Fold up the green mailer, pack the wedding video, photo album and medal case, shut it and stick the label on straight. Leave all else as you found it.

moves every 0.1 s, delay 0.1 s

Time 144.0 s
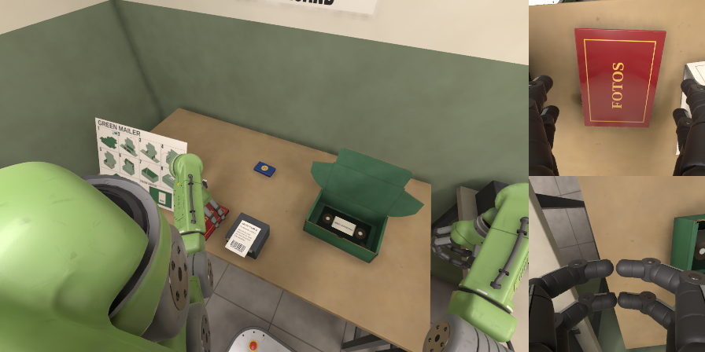C550 R625657309500600500418500558000t519491628i518506628m482506628r482493628e577613251 L443690363500600500413500550126t518574647i518426646m482426647r482574647e459633287

Rt500510493i500484488m500483487r500517488
Rt499506496i500489493m500488492r500512492
Rt499502499i500495497m500494496r500506497
Rt500497501i500501501m500499500r500500501
Rt500496502i500504502m500503502r500497502 L501500498
hold
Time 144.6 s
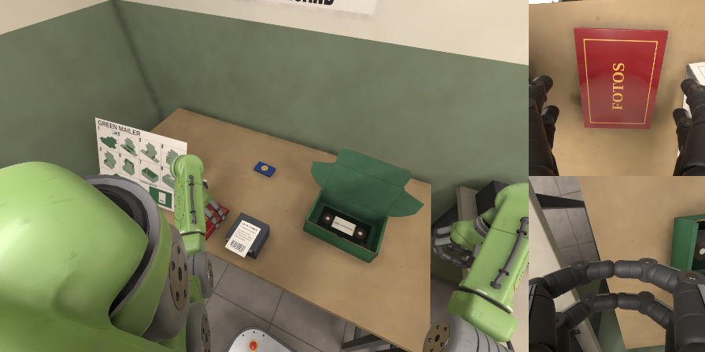C550 R625657309500600500418500558000t519491628i518505627m482506628r482494628e577613251 L443691363500600500413500550126t518574647i518426646m482426647r482574647e459633287

Rt500502500i500498499m500497498r500503498
Rt500510494i500486491m500485490r500514490
Rt500517489i500477482m500477481r500522482 L500499499
Rt500513491i500481485m500481484r500519485
Rt500508495i500486491m500486490r500514490 L500503500t500497501i500504502m500504501r500497501
